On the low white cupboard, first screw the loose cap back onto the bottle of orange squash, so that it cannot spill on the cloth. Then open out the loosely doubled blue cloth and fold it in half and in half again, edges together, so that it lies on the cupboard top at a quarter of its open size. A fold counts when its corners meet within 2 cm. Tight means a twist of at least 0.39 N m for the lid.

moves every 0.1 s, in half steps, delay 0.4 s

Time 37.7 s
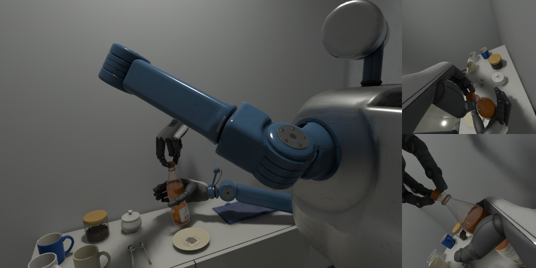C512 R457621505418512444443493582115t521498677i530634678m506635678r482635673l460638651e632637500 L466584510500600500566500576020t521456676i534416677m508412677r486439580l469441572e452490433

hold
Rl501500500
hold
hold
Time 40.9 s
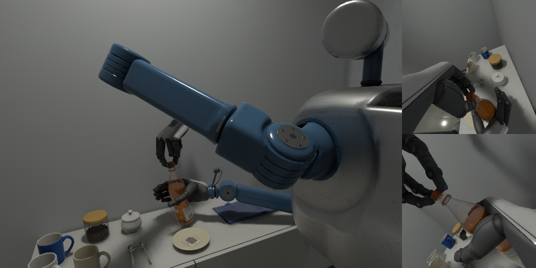C512 R457621505418512444443493582115t521498677i530634678m506635678r482635673l461636651e632637500 L466584510500600500566500576020t521456676i534416677m508413677r486439580l469441572e452490433

hold
Rl500501500
Rl500503499 Lt503465487
Rl500499500
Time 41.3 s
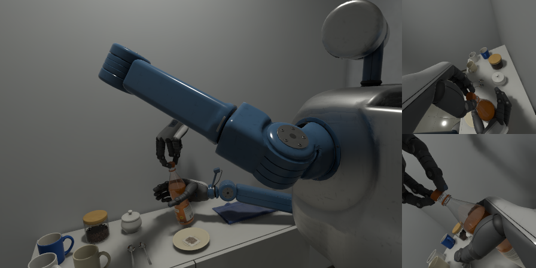C512 R457621505418512444443493582115t521498677i530634678m506635678r482635673l461634652e632637500 L466585510500600500565500576020t521456676i534416677m508413677r486439580l469441572e452490433

Rl500501500
hold
Rl500501500
Rl500501500
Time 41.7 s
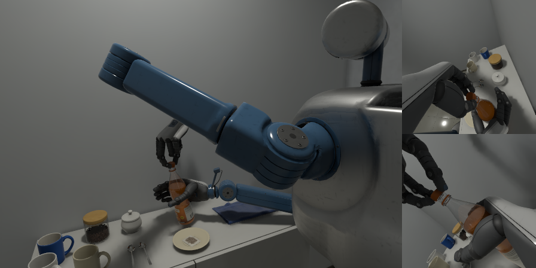C512 R457621505418512444443493582115t521498677i530634678m506635678r482635673l461635652e633637500 L466585510500600500565500576020t521456676i534416677m508413677r486439580l469441572e452490433

Rt502511500i500492500m500487500r500488500l500494502
Rt503520500i501483501m499486500r499483501l500493503
Ri504491502m498493503r495488502l500492503
Ri504483500m499484498r496483499l499497501
